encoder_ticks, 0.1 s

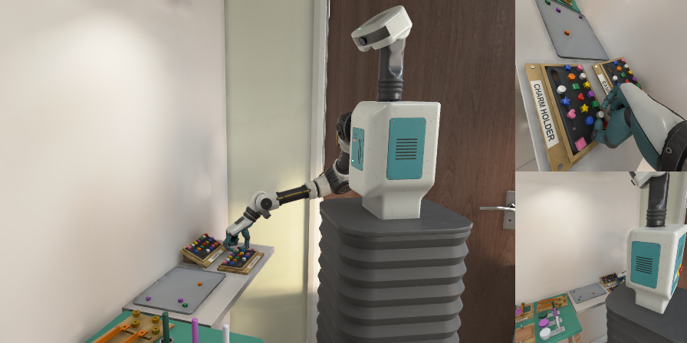R joints -17 48 97 55 -39 -13, 376 -445 840, 4 1 -100, 97 24 4, 13, tips 17 27 107, 17 66 108, 7 43 71, -10 41 63, -22 40 57. Torso joints 453. Base. Camera 451 1013 1445, -11 -98 -19, -99 11 0
1856,2595,3154,2675,1599,1897,13,17,27,107,17,66,108,7,43,71,-10,41,63,-22,40,57,453,0,0,2048

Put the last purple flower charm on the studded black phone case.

1856,2595,3154,2675,1599,1897,12,17,28,107,17,66,108,7,43,73,-10,41,64,-22,40,57,453,0,0,2048
